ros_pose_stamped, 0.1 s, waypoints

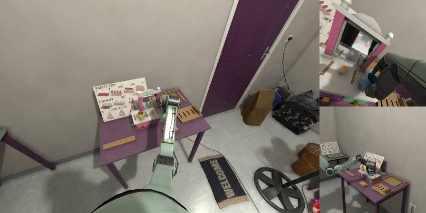R 721 -340 143, 19 -4 -98, 93 -31 19, 30, tips 19 23 148, 19 90 150, 8 54 77, -13 51 68. Base. Head -23 43. Camera 106 -33 805, 67 -29 -69, -40 -92 0
pose: {position: {x: 0.7214, y: -0.3395, z: 0.1434}, orientation: {x: 0.807, y: 0.583, z: 0.064, w: 0.074}}
gripper: {position: 0.0300}
thumb: {thumb_x: 0.0193, thumb_y: 0.0229, thumb_z: 0.1485}
index: {index_x: 0.0194, index_y: 0.0901, index_z: 0.1502}
middle: {middle_x: 0.0081, middle_y: 0.0539, middle_z: 0.0766}
ring: {ring_x: -0.0134, ring_y: 0.0509, ring_z: 0.0684}
base: {forward: 0.0000, left: 0.0000, turn_left: 0.000}
head: {pan: -0.409, tilt: 0.759}

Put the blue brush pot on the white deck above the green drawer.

pose: {position: {x: 0.7213, y: -0.3394, z: 0.1431}, orientation: {x: 0.807, y: 0.583, z: 0.065, w: 0.074}}
gripper: {position: 0.0334}
thumb: {thumb_x: 0.0194, thumb_y: 0.0194, thumb_z: 0.1485}
index: {index_x: 0.0194, index_y: 0.0927, index_z: 0.1502}
middle: {middle_x: 0.0082, middle_y: 0.0519, middle_z: 0.0856}
ring: {ring_x: -0.0134, ring_y: 0.0479, ring_z: 0.0764}
base: {forward: -0.0003, left: 0.0000, turn_left: 0.000}
head: {pan: -0.409, tilt: 0.775}
